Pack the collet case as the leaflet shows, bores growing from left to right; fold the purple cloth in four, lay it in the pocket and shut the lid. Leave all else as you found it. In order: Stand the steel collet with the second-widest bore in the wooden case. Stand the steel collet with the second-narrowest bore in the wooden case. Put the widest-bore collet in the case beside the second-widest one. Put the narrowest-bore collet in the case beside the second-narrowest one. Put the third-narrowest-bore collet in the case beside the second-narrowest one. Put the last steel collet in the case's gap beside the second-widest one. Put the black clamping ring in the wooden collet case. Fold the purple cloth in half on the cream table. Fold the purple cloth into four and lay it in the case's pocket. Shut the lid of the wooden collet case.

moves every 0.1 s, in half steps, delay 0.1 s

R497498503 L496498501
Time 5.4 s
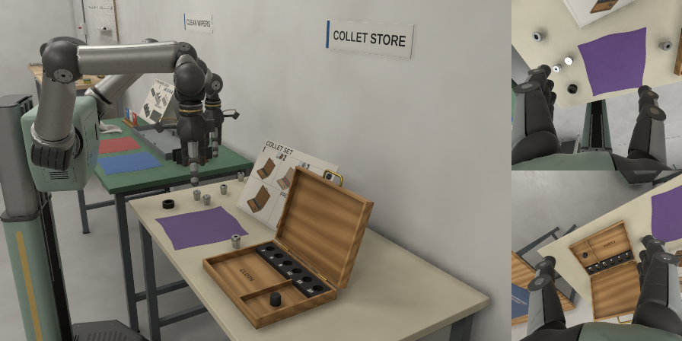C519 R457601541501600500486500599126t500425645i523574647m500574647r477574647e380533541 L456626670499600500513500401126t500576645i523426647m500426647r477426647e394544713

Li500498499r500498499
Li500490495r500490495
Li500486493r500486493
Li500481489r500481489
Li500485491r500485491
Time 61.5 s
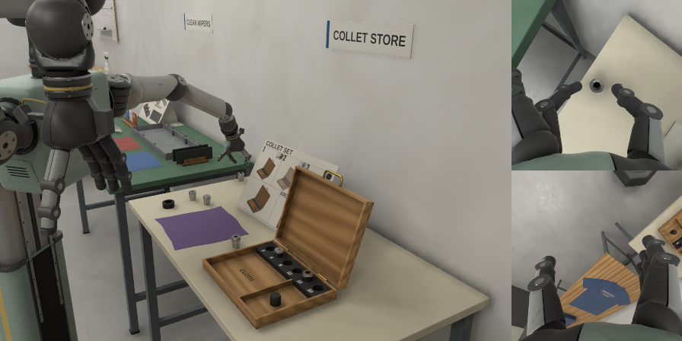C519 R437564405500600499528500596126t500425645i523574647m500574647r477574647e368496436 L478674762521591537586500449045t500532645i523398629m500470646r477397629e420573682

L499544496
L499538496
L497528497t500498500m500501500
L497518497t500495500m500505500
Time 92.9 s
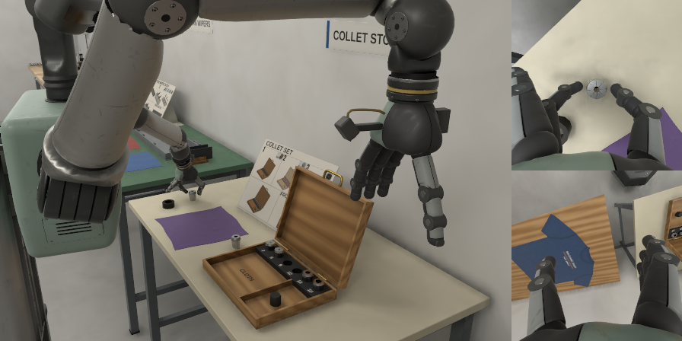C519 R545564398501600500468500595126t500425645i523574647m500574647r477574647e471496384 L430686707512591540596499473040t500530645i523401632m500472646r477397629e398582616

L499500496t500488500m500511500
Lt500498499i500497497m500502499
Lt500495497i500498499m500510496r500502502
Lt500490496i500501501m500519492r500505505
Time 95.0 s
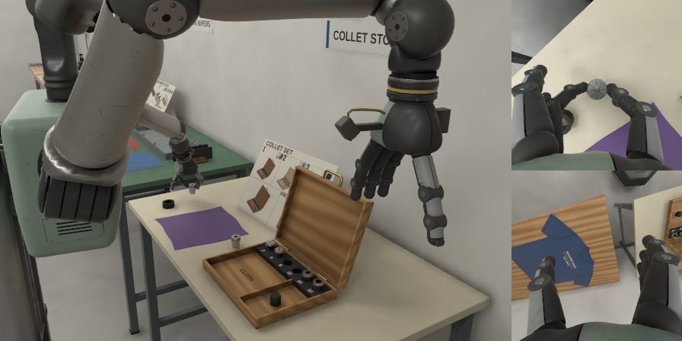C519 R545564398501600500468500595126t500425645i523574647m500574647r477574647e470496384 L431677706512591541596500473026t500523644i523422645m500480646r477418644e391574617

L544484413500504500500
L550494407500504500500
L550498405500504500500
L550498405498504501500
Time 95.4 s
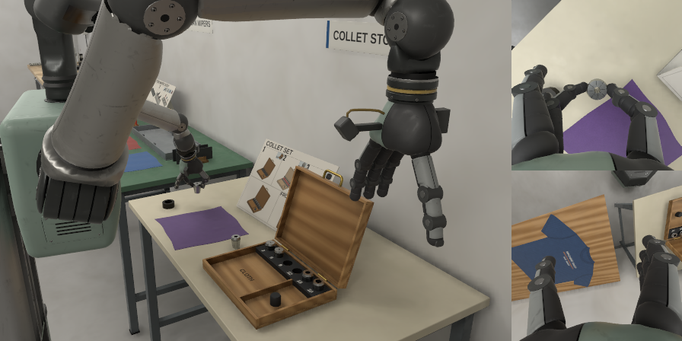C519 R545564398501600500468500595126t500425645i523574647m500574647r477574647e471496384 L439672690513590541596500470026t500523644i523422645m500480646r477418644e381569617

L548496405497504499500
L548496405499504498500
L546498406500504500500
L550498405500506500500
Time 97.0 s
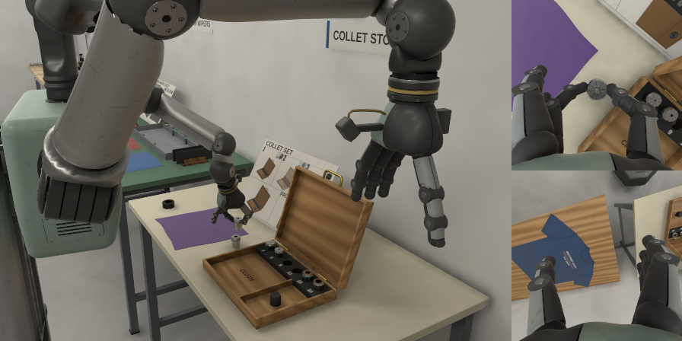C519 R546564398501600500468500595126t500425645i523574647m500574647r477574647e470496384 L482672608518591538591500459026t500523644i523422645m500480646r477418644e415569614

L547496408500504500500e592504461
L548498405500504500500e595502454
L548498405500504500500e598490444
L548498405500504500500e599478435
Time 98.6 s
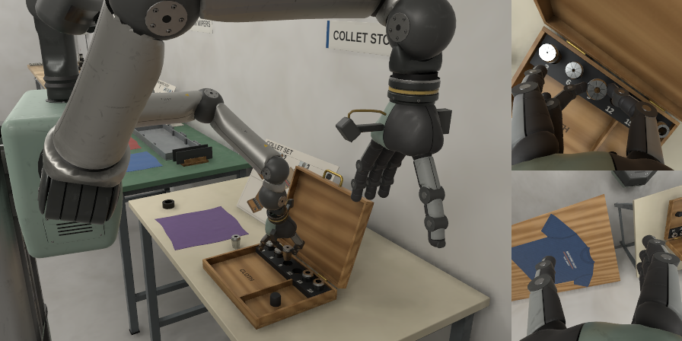C519 R546564397501600500468500595126t500425645i523574647m500574647r477574647e470496383 L520676569521591537587500450026t500523644i523422645m500480646r477418644e460569584

hold
hold
hold
L497500503
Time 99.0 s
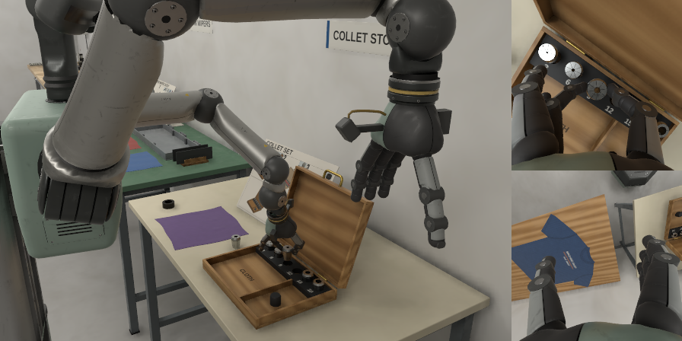C519 R545564397501600500468500595126t500425645i523574647m500574647r477574647e470496383 L520676569521591537587500450026t500523644i523422645m500480646r477418644e460569584

hold
hold
L497506499
L499516498
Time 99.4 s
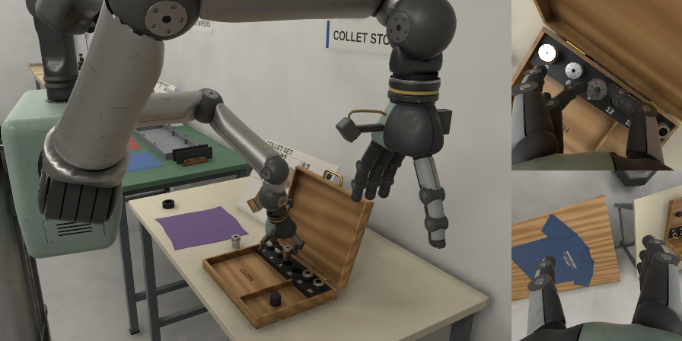C519 R546564397501600500468500595126t500425645i523574647m500574647r477574647e470496383 L520677570521591537587500450026t500523644i523422645m500480646r477418644e460569584

L497520499
L497520499
L498518501
L498516501t500489497i500501500m500515495
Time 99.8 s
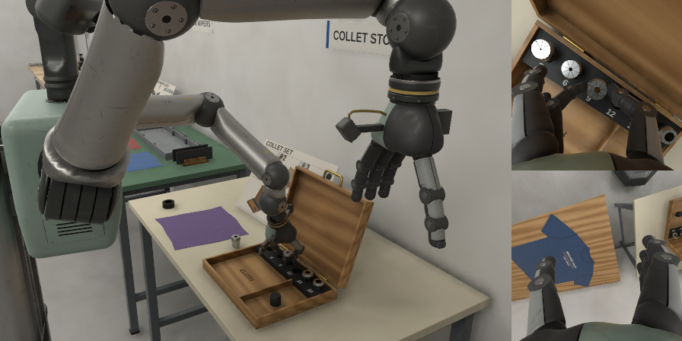C519 R546564397501600500468500595126t500425645i523574647m500574647r477574647e470496383 L520681569521591537587500450026t500523644i523422645m500480646r477418644e460572583

L496512501t500496499i500501500m500505499
L496506501t500501500i500499500m500499500
Li500499500
Lt500501500
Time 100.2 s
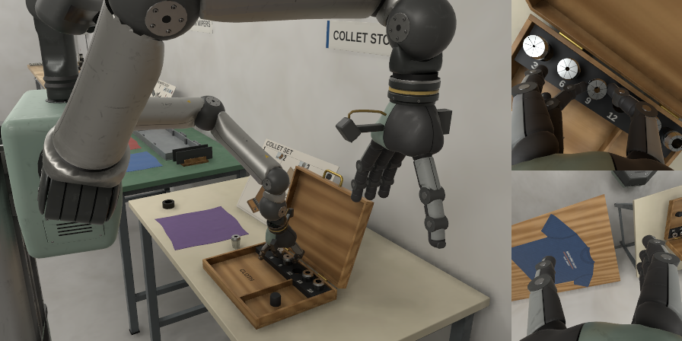C519 R546564397501600500468500595126t500425645i523574647m500574647r477574647e470496383 L520684569521591537587500450028t500524645i523422645m500478646r477418644e461574582

Lt500501500m500500499
Lt500503500m500498500
Lt500505500m500496500
Lt500504500
Lt500502500i500489494m500497500r500490494
L498490501t500502500i500485491m500496500r500488492
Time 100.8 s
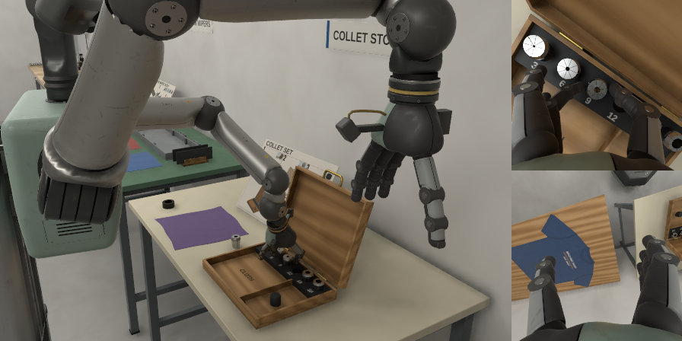C519 R545564397501600500468500595126t500425645i523574647m500574647r477574647e470496383 L520684569521591537587500450037t500529645i523421645m500474646r477418644e461574582

L498474501t500502500i500482488r500488492
L493456504i500487491m500497501r500489492
L485442511i500491494r500491493
L468448527t500502500i500495496m500498500r500494495
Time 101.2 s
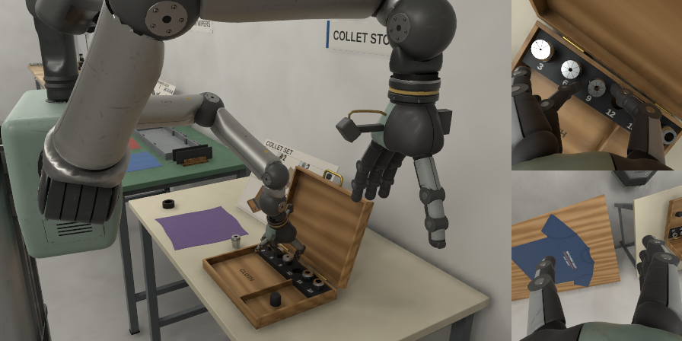C519 R546564397501600500468500595126t500425645i523574647m500574647r477574647e470496383 L520679570521591537587500450042t500531645i523403634m500471646r477404635e460571584

L445470544i500498498m500499500r500497497
L429492560i500498498r500497497
L424500566i500496496
L424502564500502500500i500496496r500496496e434488556
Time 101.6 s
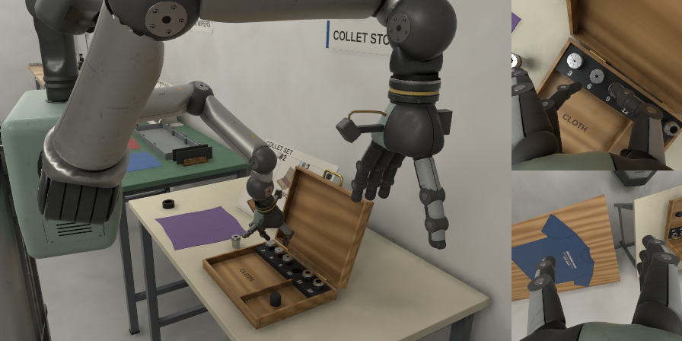C519 R545564397501600500468500595126t500425645i523574647m500574647r477574647e470496383 L510672578521591537587500450045t500532645i523401632m500469647r477400632e450565595

L427500561
L425500561e415508556
L423502562e405516551
L425500561e407508544
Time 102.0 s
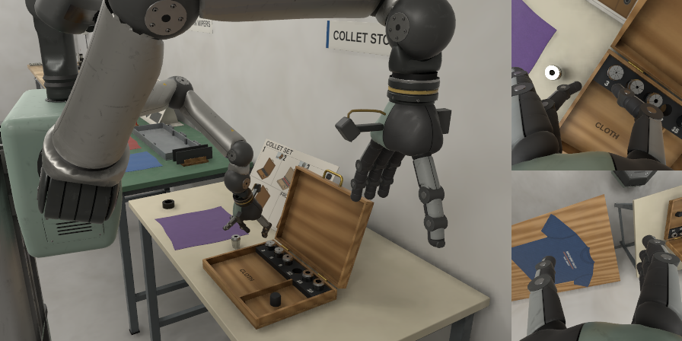C519 R545564397501600500468500595126t500425645i523574647m500574647r477574647e470496384 L494672592522590536586500449046t500532645i523400632m500469647r477400631e433564607

L432500557e411506536
L443502547e421514523
L458500534e438516515
L477498520e465508509
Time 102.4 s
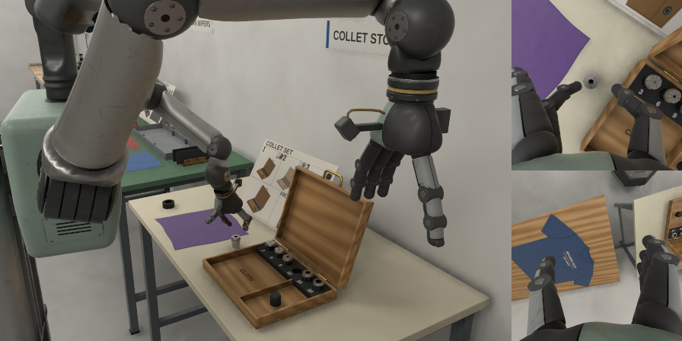C519 R545564398501600500468500595126t500425645i523574647m500574647r477574647e470496384 L479673605522591536586499449046t500532645i523400632m500469647r477400631e412566615

hold
hold
L499498498
hold
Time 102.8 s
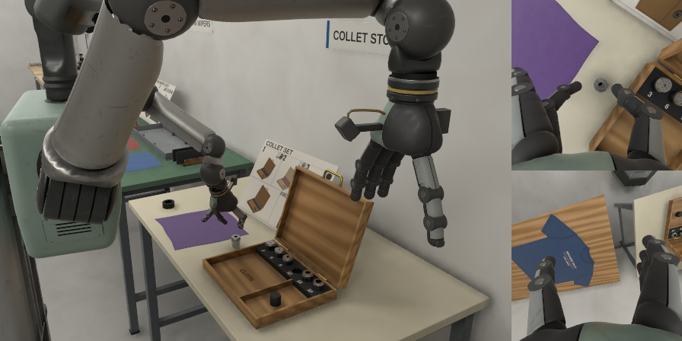C519 R545564398501600500468500595126t500425645i523574647m500574647r477574647e471496384 L477673607522591536586499449046t500532645i523400632m500469647r477400631e407567616

L497498499500502500500
L497500499
L499512498500500500500
L503526497
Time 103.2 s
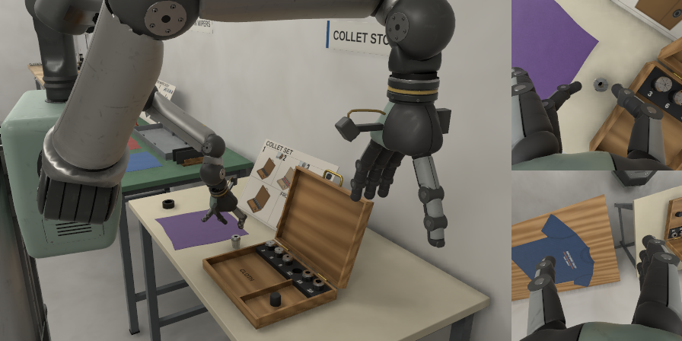C519 R545564398501600500468500595126t500425645i523574647m500574647r477574647e470496384 L476673607522591536586500448046t500532645i523400632m500469647r477400631e407567616

L507538496
L507544496
L503540497
L498530501t500499500i500497497m500502500r500497498
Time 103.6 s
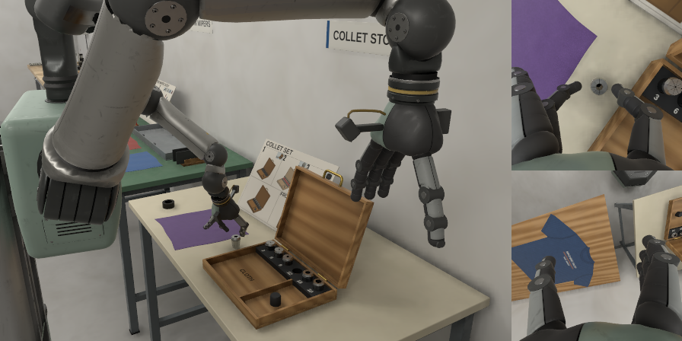C519 R545564398501600500468500595126t500425645i523574647m500574647r477574647e470496384 L478681607522591536586500449046t500532645i523400632m500469647r477400631e411571615

L497520499t500495500m500505500
L497512499t500492500m500508500
L497506499t500489500m500510500
Lm500511500
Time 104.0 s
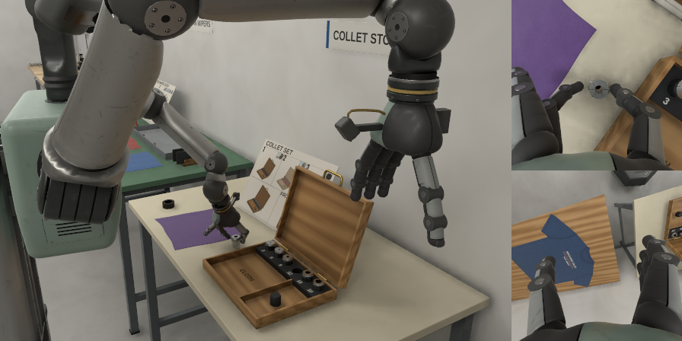C519 R545564398501600500468500595126t500425645i523574647m500574647r477574647e470496384 L478687607522591536586500449038t500529645i523401632m500473647r477398630e413573614

Lt500499499m500502499
Lt500496498i500498499m500509496r500503503
Lt500490496i500502501m500517493r500506505
Lt500487495i500505504m500520492r500506505
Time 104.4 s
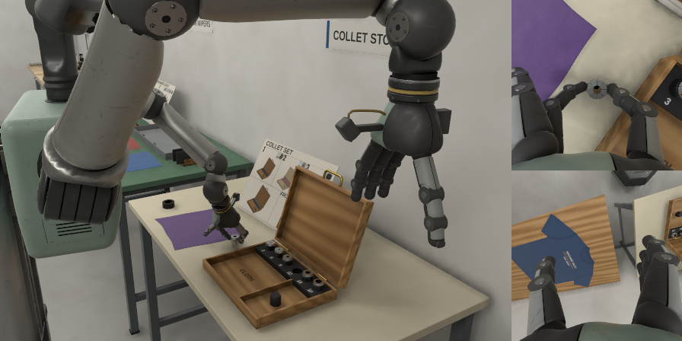C519 R545564398501600500468500595126t500425645i523574647m500574647r477574647e470496384 L478687607522591536586500449029t500525645i523401632m500479646r477398629e413574614

Lt500485495i500506505m500520492r500506505
Li500506505r500506505
Li500507505r500507505
Li500505503r500506504
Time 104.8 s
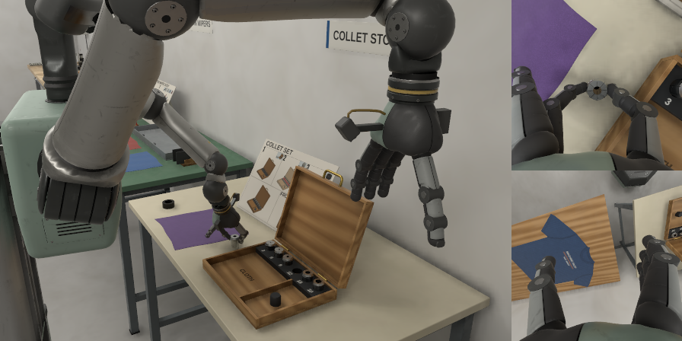C519 R545564398501600500468500595126t500425645i523574647m500574647r477574647e470496384 L478687607522591536586500449026t500523644i523406637m500480646r477405636e413574614

hold
L499496498i500503502r500505503
Li500505503r500505503
hold
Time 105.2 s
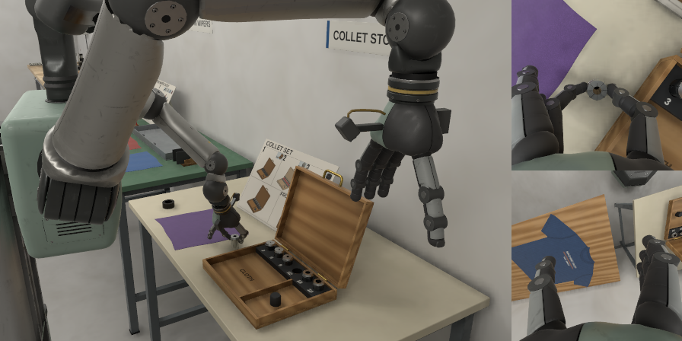C519 R545564398501600500468500595126t500425645i523574647m500574647r477574647e470496384 L478687607522591536586500449026t500523644i523412640m500480646r477413641e413573614

Li500503501r500503502
Li500502501r500503501
L497488499i500503501r500502501
L497472499
L499452496i500503501r500502501
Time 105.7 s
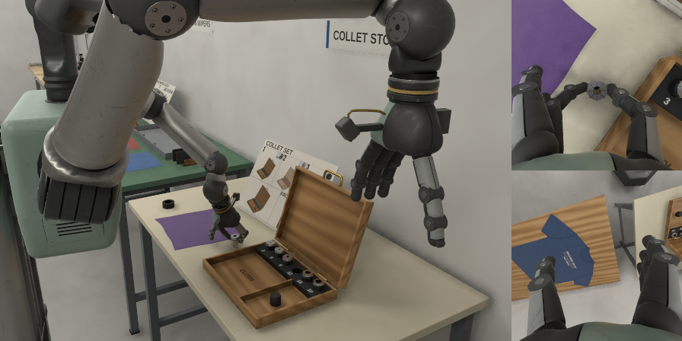C519 R545564398501600500468500595126t500425645i523574647m500574647r477574647e470496384 L478686606522591536586500449026t500523644i523417643m500480646r477418643e413573614

L501432491i500504501
L516434472500498500500e524472495
L535456443500496500500e567482481
L549480422500494500500e597498468
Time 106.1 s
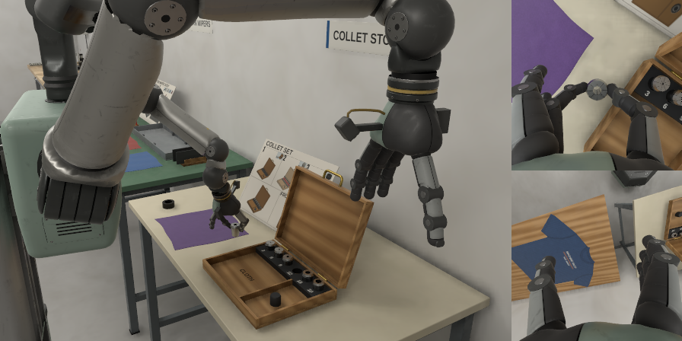C519 R545563398501600500468500595126t500425645i523574647m500574647r477574647e470496384 L480674604522591536586499449026t500523644i523422645m500480646r477419644e412568615

L555494414500492500500e610504455
L554498412500492500500
L550498413500492500500
L548498414500494500500e603492428
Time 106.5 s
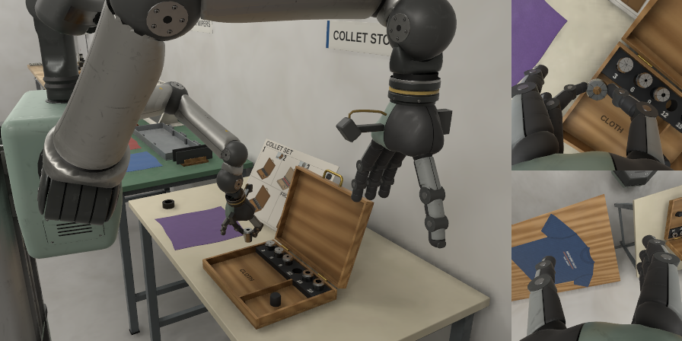C519 R546564398501600500468500595126t500425645i523574647m500574647r477574647e471496384 L491672586520591537589499454026t500523644i523423645m500480646r477419644e434568606

L550498413500494500500e604476417
L555496414500492500500e596478411
L555496414500492500500e584484407
L561498427500494500500e570486409
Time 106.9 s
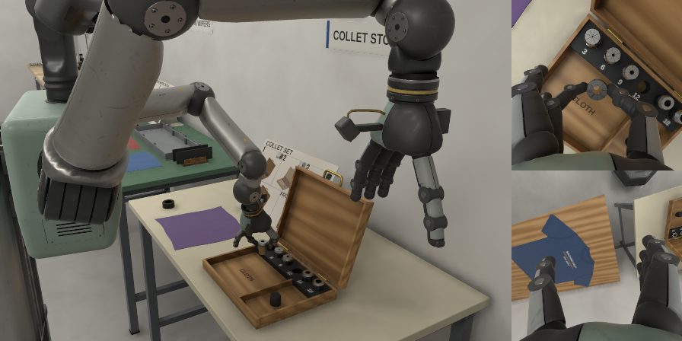C519 R545564397501600500468500595126t500425645i523574647m500574647r477574647e470496384 L502672567518591538591500459026t500523644i523423645m500480646r477419644e455565589

L572498450500494500500
L573502479499494498500
L561512500
L545518511
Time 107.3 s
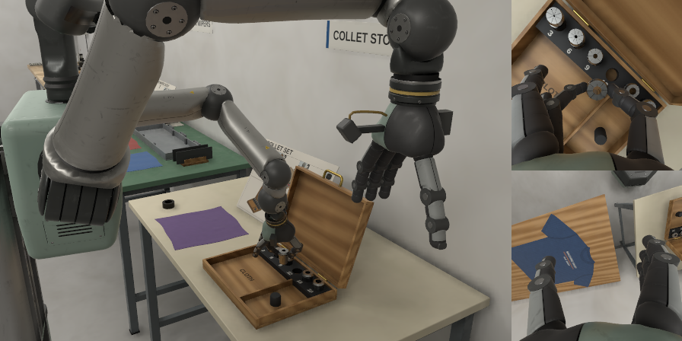C519 R546564397501600500468500595126t500425645i523574647m500574647r477574647e470496384 L518672555515591540593500464026t500523644i523423645m500480646r477419644e467565572

L532520515500500500500
L520516511
hold
hold
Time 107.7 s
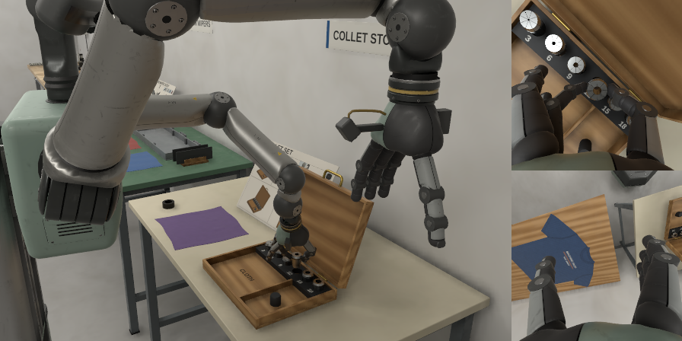C519 R546564397501600500468500595126t500425645i523574647m500574647r477574647e470496384 L526677558515591539593500464026t500523644i523423645m500480646r477419644e470569568

hold
hold
hold
hold
L497498503
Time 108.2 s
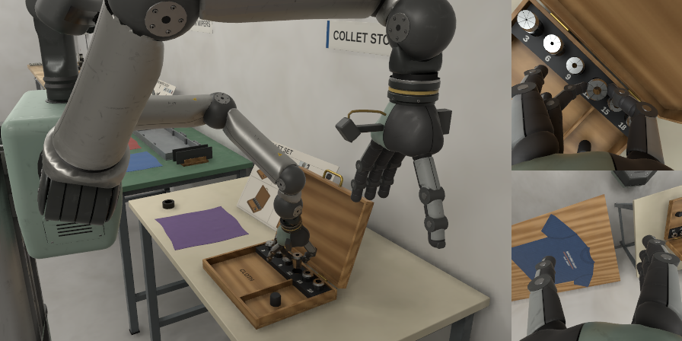C519 R545564397501600500468500595126t500425645i523574647m500574647r477574647e470496384 L526677558515591539593500464026t500523644i523423645m500480646r477419644e470569568

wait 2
L496498501
hold
L496500501
L499506503
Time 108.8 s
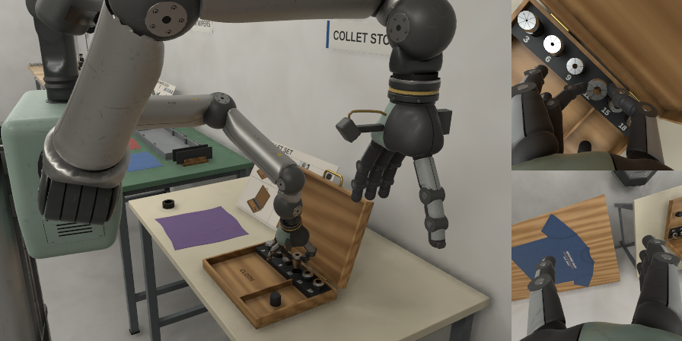C519 R546564397501600500468500595126t500425645i523574647m500574647r477574647e470496384 L526677558515591539593500464026t500523644i523423645m500480646r477419644e469569568

L499514503
L499518503
L498520501
L496520501
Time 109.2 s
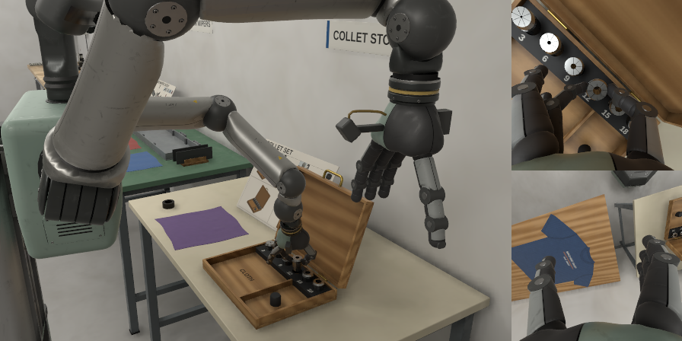C519 R546564397501600500468500595126t500425645i523574647m500574647r477574647e470496384 L527680558515591539593500464026t500523644i523423645m500480646r477419644e470571568

L496516501t500490497m500515495r500501500
L498510501t500496499m500505499
Lt500501500m500499500r500499500
L496500501r500499500
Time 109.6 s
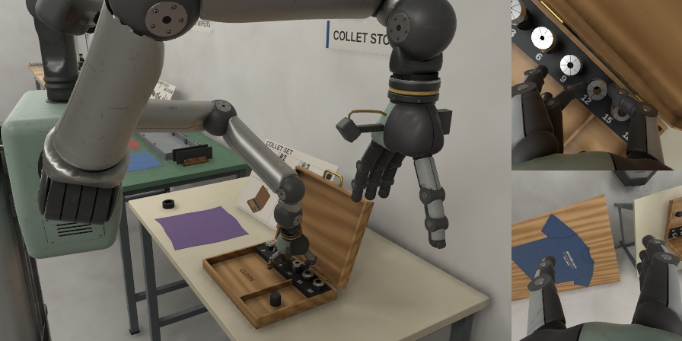C519 R546564397501600500468500595126t500425645i523574647m500574647r477574647e470496384 L527684558515591539593500464027t500523644i523423645m500479646r477420644e470574567

Lt500501500
Lt500501500m500500499
Lt500503500i500497499m500497500r500498499
Lt500505500m500495500
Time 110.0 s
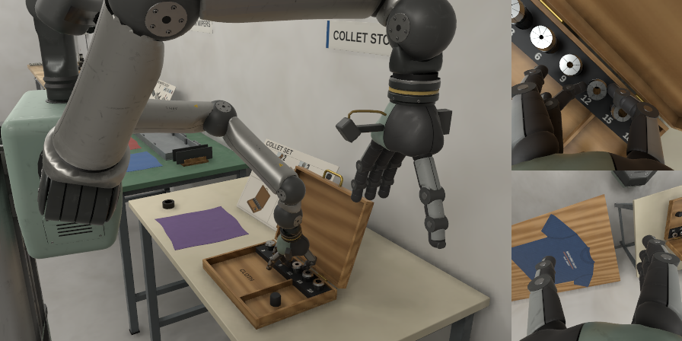C519 R545564397501600500468500595126t500425645i523574647m500574647r477574647e470496384 L527684558515591539593500464030t500525644i523423645m500477646r477419644e470574567

Lm500496500
Lt500502500i500494497r500494496
L498490501t500502500i500486492m500497500r500489493
L498478501i500484490r500488492
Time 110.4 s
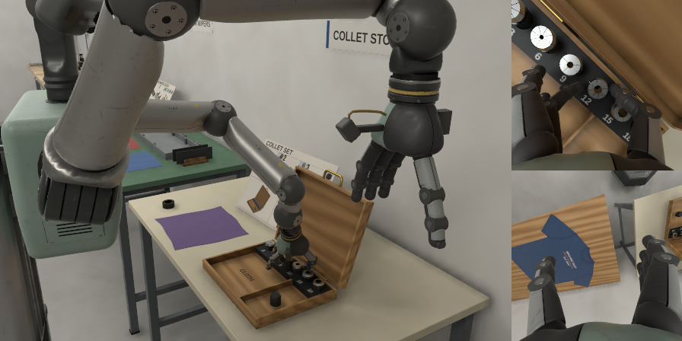C519 R546564397501600500468500595126t500425645i523574647m500574647r477574647e470496384 L527684558515591539593500464039t500530644i523419643m500473646r477416643e470574567

L496462501i500485490m500498501r500487491
L498446501i500490493r500490492
L498444501i500494495
L496456501
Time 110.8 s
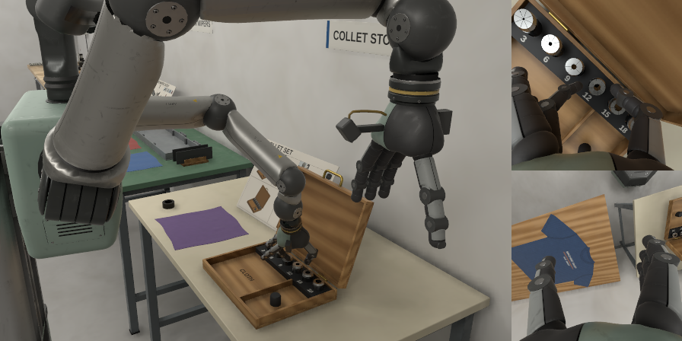C519 R546564397501600500468500595126t500425645i523574647m500574647r477574647e470496384 L527677558516591539593500464042t500531644i523401632m500471647r477400632e469569569

L496474501i500498498
L500486500r500497498
L498496501
Lr500496496
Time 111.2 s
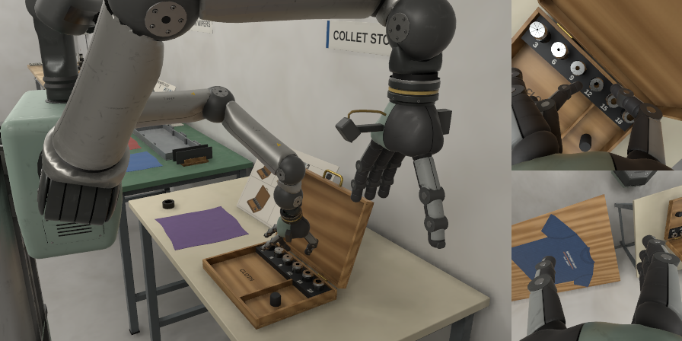C519 R545564397501600500468500595126t500425645i523574647m500574647r477574647e470496384 L527670558515591539593500464043t500531644i523398629m500470647r477402633e469565570

hold
Lt500503501i500501501m500497500r500499499
Lt500514504i500508507m500487503r500507506
Lt500525504i500518513m500474503r500517512
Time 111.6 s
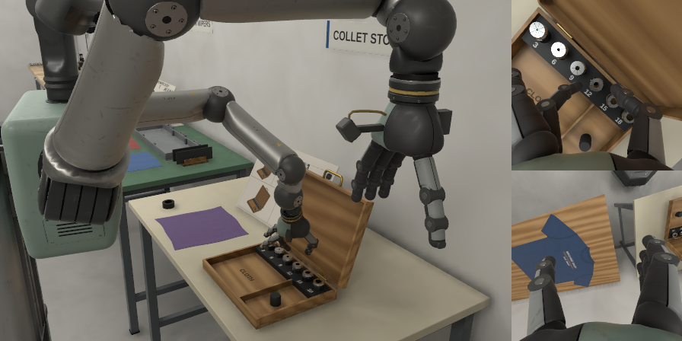C519 R546564397501600500468500595126t500425645i523574647m500574647r477574647e470496384 L527670558515591539593500464043t500531645i523397629m500470647r477398630e469565570

Lt500536501i500524515m500463500r500524515
Lt500532498i500521511m500472498r500521511
Lm500481496
Lt500512496
